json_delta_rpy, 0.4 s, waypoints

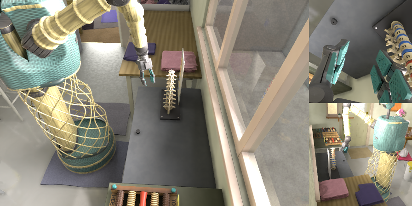R 614 -226 326, 11 -38 -92, 96 27 0, 51. Base. Camera 462 -1223 1171, 13 68 -72, 98 -19 0

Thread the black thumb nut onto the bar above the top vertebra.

{"arm": {"position": {"x": -33.7, "y": -84.1, "z": -120.0}, "rotation": {"roll": 12.1, "pitch": 3.2, "yaw": 22.9}}, "base": {"forward": 0.1, "left": 0.0, "turn_left": 0.0}}
